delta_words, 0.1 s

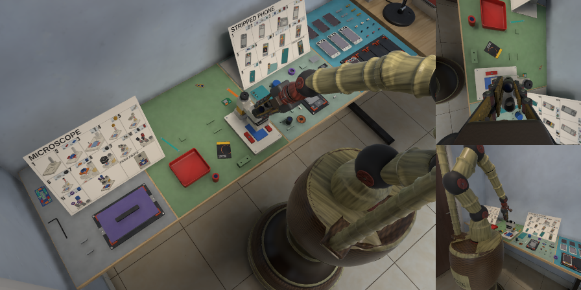R 191 1050 693, -38 89 25, -52 -43 74, 25. Base. Camera 2092, 3 89 46, 100 -3 0

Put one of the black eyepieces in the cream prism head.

R right 0 tipaway 0 open 11 B500500500
